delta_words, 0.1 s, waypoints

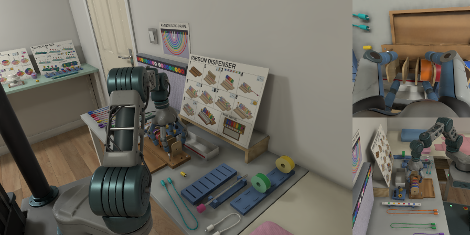R -81 543 826, 7 99 -10, 15 8 98, 97, tips 0 -58 157, 58 0 157, 0 58 157, -58 0 157. Base. Camera 605, -4 46 89, 100 9 0

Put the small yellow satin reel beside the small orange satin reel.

R open 1i501500500m500500500r499500500 B500500500
